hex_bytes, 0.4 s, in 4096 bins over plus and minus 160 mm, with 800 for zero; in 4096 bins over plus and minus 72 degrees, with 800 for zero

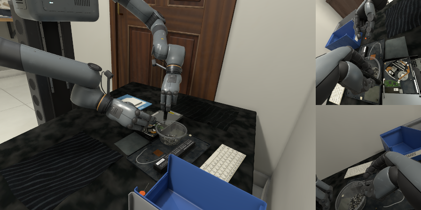R -8 326 562, 72 50 48, 55 -1 -83, 8, tips 17 29 123, 25 64 125, 6 44 75, -13 40 67. L 57 344 691, 2 100 1, 13 -2 99, 8, tips 16 -34 123, 25 -58 124, 6 -59 124, -14 -43 56. Base. Camera 960, 3 44 90, 100 -7 0

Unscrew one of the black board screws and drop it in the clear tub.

800800800800800800E9B8008008008008008008008008008008008007E18058087DF80B32EFFF800800800800800800800800800800800800800800800
